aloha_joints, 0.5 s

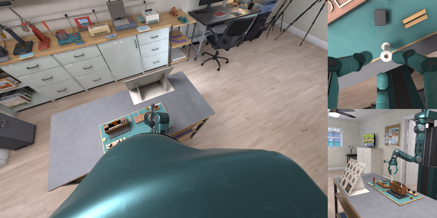R joints 22 -6 121 35 -87 126, 391 -54 127, 10 -1 -99, -79 -61 -7, 35, tips 0 -26 153, 22 13 152, -22 13 152. Torso joints 841. Base. Camera 92 -24 858, 46 -17 -87, -35 -94 0
[0.388, -0.106, 2.116, 0.614, -1.514, 2.200, 0.23, 0.000, -0.026, 0.153, 0.022, 0.013, 0.152, -0.022, 0.013, 0.152, 0.841, 0.000, 0.000, 0.000]

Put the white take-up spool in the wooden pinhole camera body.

[0.382, -0.067, 2.041, 0.570, -1.550, 2.255, 0.23, 0.000, -0.025, 0.153, 0.022, 0.013, 0.152, -0.023, 0.013, 0.152, 0.841, 0.000, 0.000, 0.000]
